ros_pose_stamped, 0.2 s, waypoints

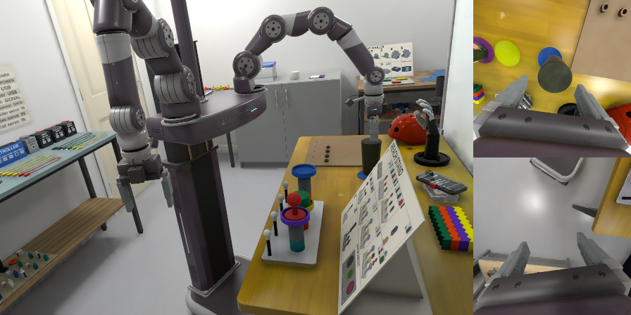R 174 -444 982, 0 -1 -100, 78 62 0, 94. L 469 390 917, 1 0 -100, -35 94 0, 94. Base. Camera 831 -844 1364, -61 70 -37, 78 61 -13
right_pose: {position: {x: 0.1740, y: -0.4441, z: 0.9819}, orientation: {x: 0.435, y: 0.900, z: -0.003, w: 0.002}}
right_gripper: {position: 0.0940}
left_pose: {position: {x: 0.4694, y: 0.3903, z: 0.9171}, orientation: {x: -0.176, y: 0.984, z: -0.001, w: 0.005}}
left_gripper: {position: 0.0937}
base: {forward: 0.0000, left: 0.0000, turn_left: 0.000}

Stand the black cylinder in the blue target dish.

right_pose: {position: {x: 0.1736, y: -0.4443, z: 0.9819}, orientation: {x: 0.435, y: 0.901, z: -0.003, w: 0.002}}
left_pose: {position: {x: 0.4635, y: 0.3949, z: 0.8950}, orientation: {x: -0.173, y: 0.985, z: 0.005, w: 0.003}}
left_gripper: {position: 0.0940}
base: {forward: -0.0001, left: 0.0000, turn_left: 0.000}
